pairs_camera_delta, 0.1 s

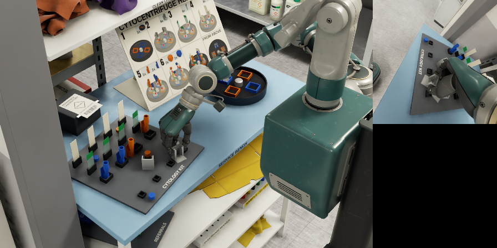R -26 73 1589, 2 78 63, -80 39 -46, 18, tips 15 23 125, 15 69 126, 6 44 74, -10 40 66, -22 39 59. Base. Camera 1113, 0 -77 -64

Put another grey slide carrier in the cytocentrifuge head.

position x=+0 y=+0 z=+0 grip=-4 thumb thumb_x=+0 thumb_y=+4 thumb_z=-1 index index_x=+0 index_y=-4 index_z=+0 middle middle_x=+0 middle_y=+0 middle_z=-1 ring ring_x=+0 ring_y=+0 ring_z=+0 little little_x=+0 little_y=+0 little_z=-1 | base forward=+0 left=+0 turn_left=+0.0
